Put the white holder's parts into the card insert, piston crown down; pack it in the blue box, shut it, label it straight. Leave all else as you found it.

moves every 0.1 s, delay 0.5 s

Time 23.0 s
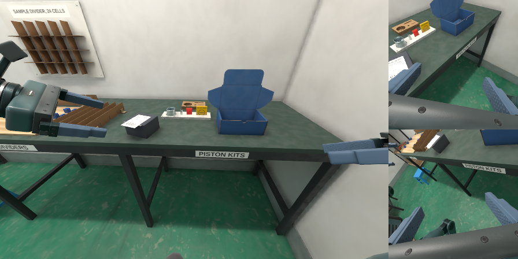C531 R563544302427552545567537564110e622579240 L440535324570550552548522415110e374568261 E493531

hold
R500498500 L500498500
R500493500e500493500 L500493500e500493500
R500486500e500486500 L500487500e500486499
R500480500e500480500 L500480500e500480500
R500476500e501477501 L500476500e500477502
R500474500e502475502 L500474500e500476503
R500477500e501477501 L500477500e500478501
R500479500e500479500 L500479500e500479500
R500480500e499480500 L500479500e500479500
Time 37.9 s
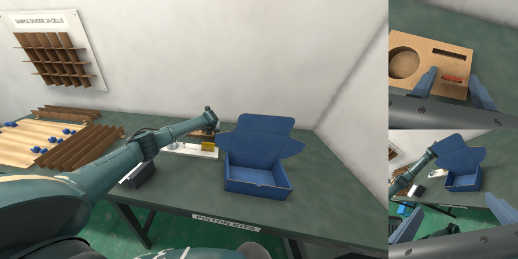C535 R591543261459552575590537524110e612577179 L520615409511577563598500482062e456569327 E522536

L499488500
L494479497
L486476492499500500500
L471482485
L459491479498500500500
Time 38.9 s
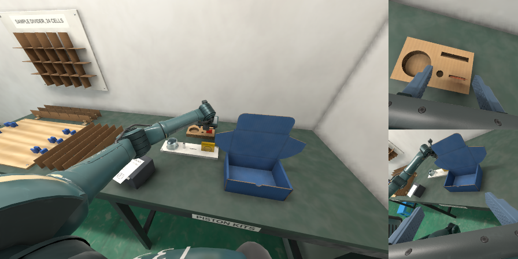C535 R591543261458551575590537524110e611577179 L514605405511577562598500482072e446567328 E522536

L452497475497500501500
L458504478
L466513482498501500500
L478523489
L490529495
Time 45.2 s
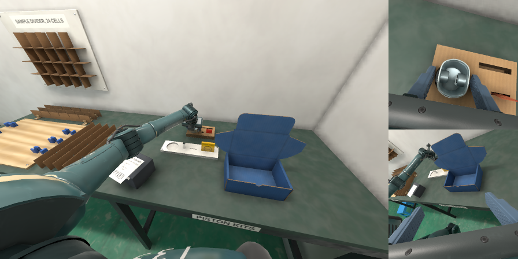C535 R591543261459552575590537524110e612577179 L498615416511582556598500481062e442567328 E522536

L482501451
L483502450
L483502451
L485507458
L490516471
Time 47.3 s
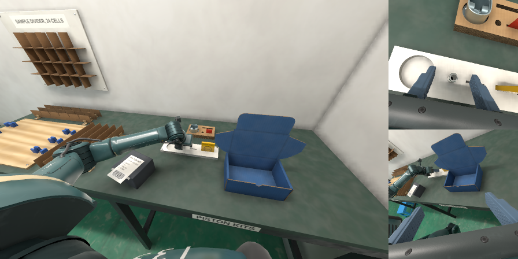C535 R591543261459552575590537524110e612577179 L484615379511582556598500481060e409572317 E522536

hold
L500499500
L500492500
L501483501500500500495
L503478504
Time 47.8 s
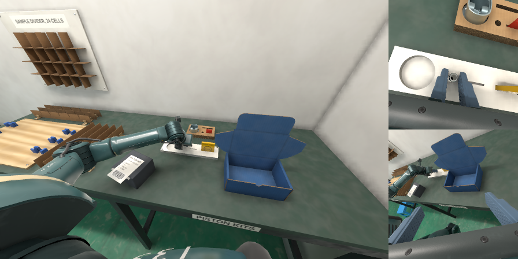C535 R591543261459552575590537524110e612577179 L484615379511582556598500481015e410572317 E522536

L508480509
L518486521
L528492533
L532496539
L533497540
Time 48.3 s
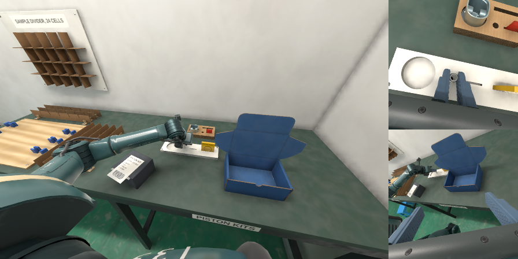C535 R591543261459552575590537524110e612577179 L485612379511582556598500481014e410571317 E522536

L533496540
L532497538
L527503531
L520509523
L510512513
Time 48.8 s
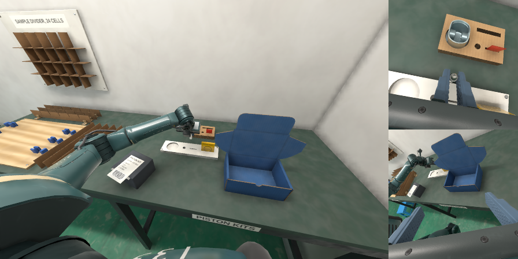C535 R591543261459552575590537524110e612577179 L495605391511582556598500481014e423569324 E522536

L503511505
L500508501
hold
hold
hold
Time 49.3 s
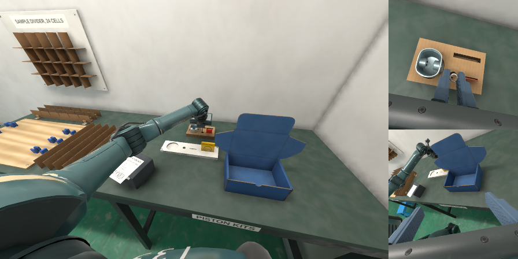C535 R591543261459552575590537524110e612577179 L510606409511582556598500481014e447565329 E522536

L500501500
L500503500
L500504501
L500505501
L500505500
L500505499
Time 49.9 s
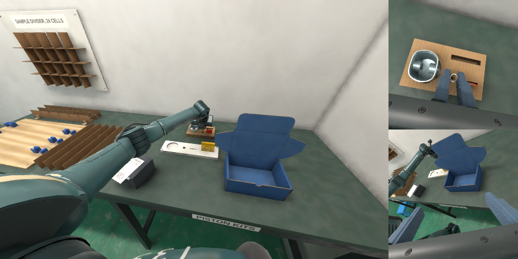C535 R591543261459552575590537524110e612577179 L511609410511582556598500481014e449566328 E522536

L500505500
L500505500
L500505500
L500505500
L500506500
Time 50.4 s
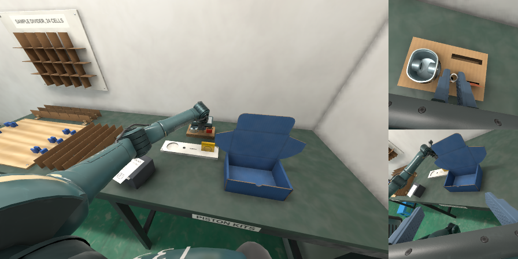C535 R591543261459552575590537524110e612577179 L511611410511582556598500481014e449567328 E522536

L500505500
L500504500
hold
hold
hold
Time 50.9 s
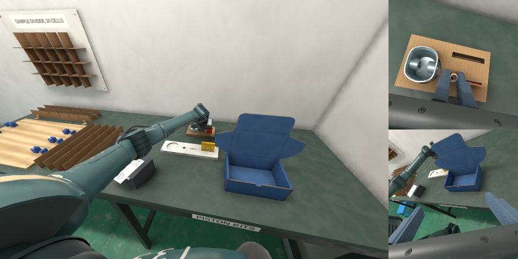C535 R591543261459552575590537524110e612577179 L511614410511582556598500481014e450568328 E522536

hold
L500501500500500500510
L500501500500501500506
L500500500
hold
L500496500
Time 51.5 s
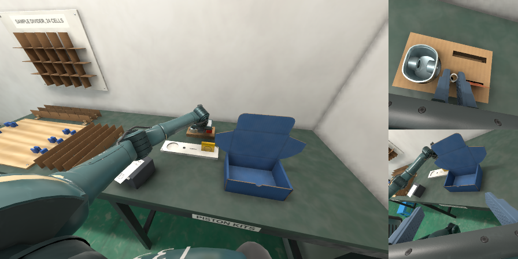C535 R591543261459552575590537524110e612577179 L511615411511582557598500481014e450568327 E522536

L500491500
L500483499500501500500
L500478497500503500500
L502479493500509500500
L504488486499517500500
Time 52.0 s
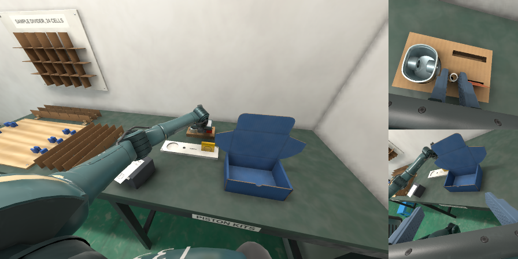C535 R591543261459552575590537524110e612577179 L511615410511582556598500480020e450569327 E522536

L504495481499524500500
L505497478499527500500
L505497477500528501500
L505497477500528501500
L504497476499528500500
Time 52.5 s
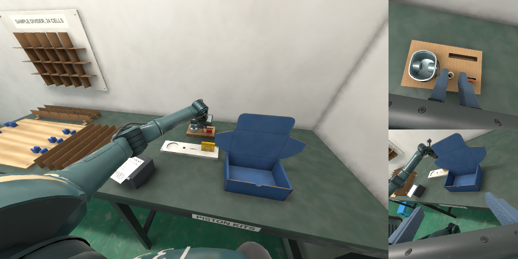C535 R591543261458551575590537524110e612577179 L511606408516582555596500471020e446566328 E522536

L504497476499528500500
L504497476499528501500
L504497476499528501500
L504496475499528501500
L503496475500528500500
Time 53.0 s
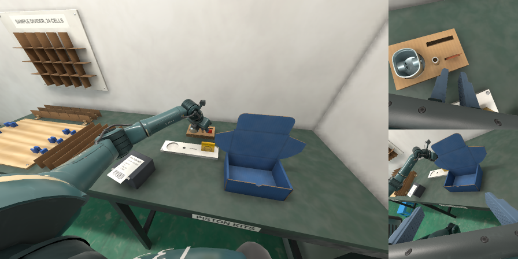C535 R591543261458551575590537524110e612577179 L514605396539583540571501429020e434567327 E522536

L502496475500528500500
L501498476499527501500
L502498480499523501500
L501498483499519500500
L501500488500513500500
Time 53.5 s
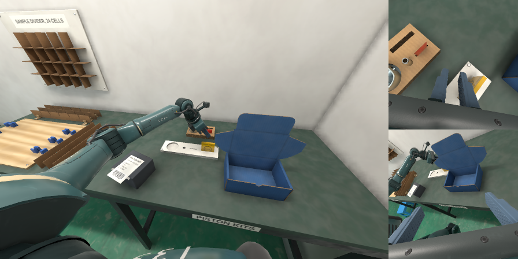C535 R591543261459552575590537524110e612577179 L515603384552583518532500405020e429567326 E522536

L500503494500507500500
L500505497500503501500
hold
hold
hold
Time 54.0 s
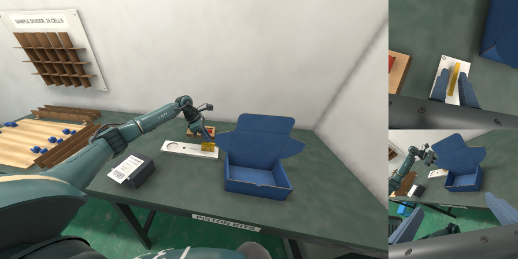C535 R591543261459552575590537524110e612577179 L516601372554584492485500401020e430566327 E522536

L500504501
L500508501
L499514500
L499518500
L499516501
L500511501
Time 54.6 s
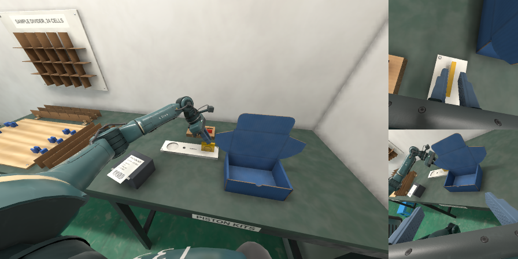C535 R591543261459552575590537524110e612577179 L516603371553584490481500402020e431566327 E522536

hold
L500502500
hold
hold
L500499500500500500489
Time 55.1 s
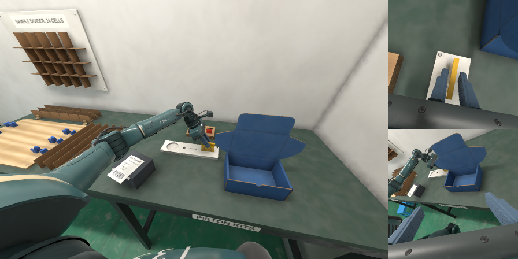C535 R591543261459552575590537524110e612577179 L516610371553584489481500402020e431569326 E522536

hold
hold
L500500500500500500497
L500497500
L500492500
L500481500
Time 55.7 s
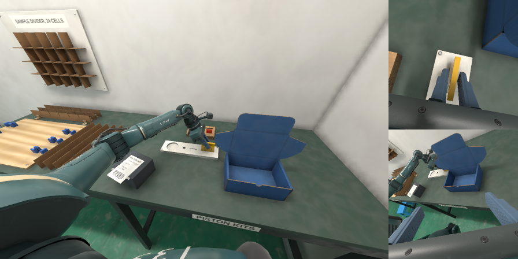C535 R591543261459552575590537524110e612577179 L516611371553584490481500402014e431570326 E522536

L500468500
L500460501
L500458500
L500465500
L500475500
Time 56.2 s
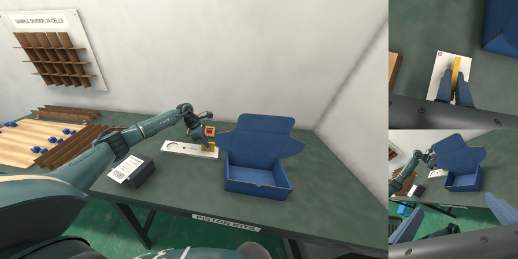C535 R591543261459552575590537524110e612577179 L516610371553584490481500402009e431569326 E522536

L500486500
hold
hold
hold
B503501495
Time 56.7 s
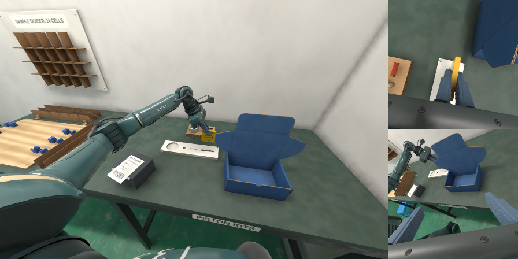C535 R591543261459552575590537524110e612577179 L516591372553584490481500402009e431561329 E522536

B512504482
B525507464
B536509449
B542510442
L501500500 B540509444
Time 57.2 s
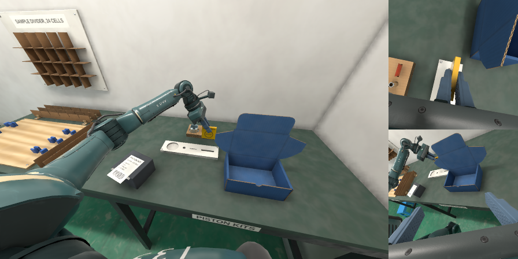C535 R591543261459552575590537524110e612577179 L516587372553584490481500402009e431560329 E522536

B531508455
B518505473
hold
hold
hold
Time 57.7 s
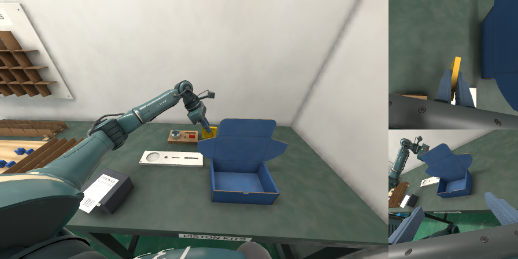C535 R591543261459552575590537524110e612577179 L516587371553584489481500402009e429560325 E522536

L500500500500500499500
hold
hold
hold
L496501502500499500500
